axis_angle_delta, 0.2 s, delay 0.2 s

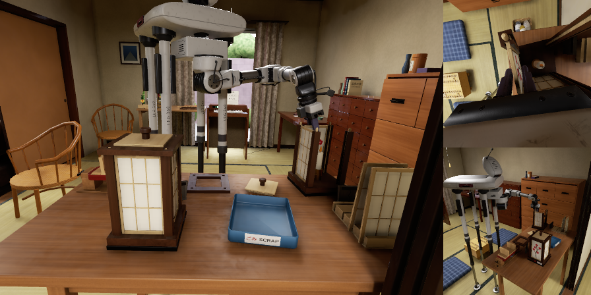R 619 277 202, 14 32 -94, 92 -40 0, 20. Base. Camera 1209 -497 386, -83 49 -27, 50 86 3

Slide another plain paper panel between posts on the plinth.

position: 0.0 -0.2 3.6
base: 0.0 0.0 0.0
